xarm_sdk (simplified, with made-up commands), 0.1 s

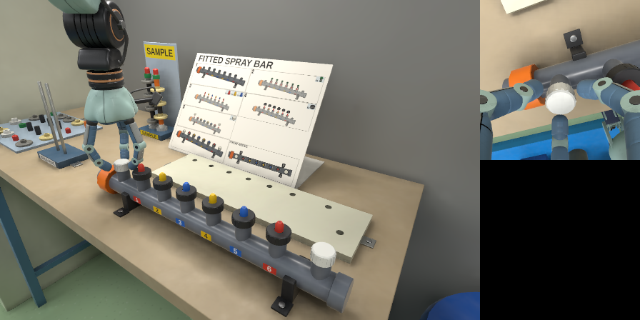R 412 219 94, -1 0 -100, -73 -68 1, 39, tips 0 -27 147, 24 14 146, -24 14 147. Base. Camera 118 -289 353, 73 52 -43, 58 -81 1
arm.set_servo_cartesian([412.3, 218.6, 94.1, 179.6, 0.0, -47.2])
arm.set_gripper_position(232)
arm.move_thumb(0.0, -27.4, 146.6)
arm.move_index(23.7, 13.9, 146.5)
arm.move_middle(-23.8, 13.7, 146.6)
base.move(0.0, 0.0, 0.0)

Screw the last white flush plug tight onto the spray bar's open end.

arm.set_servo_cartesian([412.1, 218.7, 94.2, 179.6, 0.0, -41.9])
arm.set_gripper_position(231)
arm.move_thumb(0.0, -28.0, 146.2)
arm.move_index(23.7, 14.0, 147.0)
arm.move_middle(-24.2, 13.4, 146.7)
